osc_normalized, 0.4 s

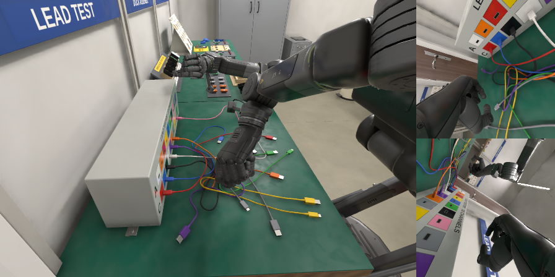R 658 -192 207, 90 44 2, -43 87 23, 10, tips 17 29 107, 17 65 108, 6 44 74, -10 40 66, -21 40 60. L 490 159 55, -21 35 -91, -85 -52 0, 5, tips 18 -32 107, 18 -61 107, 6 -44 75, -10 -40 66, -21 -39 60. Base. Camera 569 512 431, -2 -83 -56, -100 4 -2

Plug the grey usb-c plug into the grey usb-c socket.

[0.000, 0.000, 0.000, 0.000, 0.000, 0.000, 0.78, 0.000, 0.000, 0.000, 0.000, 0.000, 0.000, 0.000, 0.000, 0.000, 0.000, 0.000, 0.000, 0.000, 0.000, 0.000, -0.012, 0.016, -0.128, 0.063, -0.035, -0.014, 0.89, 0.000, 0.000, 0.000, 0.000, 0.000, 0.000, 0.000, 0.000, 0.000, 0.000, 0.000, 0.000, 0.000, 0.000, 0.000, 0.000, 0.000, 0.000]
